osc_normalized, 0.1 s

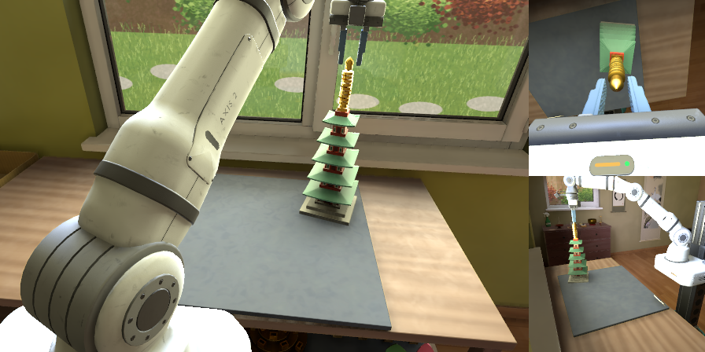R 675 -284 427, 0 0 -100, -12 -99 0, 29. Base. Camera -159 -167 600, 86 7 -51, 10 -99 2

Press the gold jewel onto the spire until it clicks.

[0.000, 0.000, 0.000, 0.000, 0.000, 0.000, 0.42, 0.000, 0.000, 0.000]
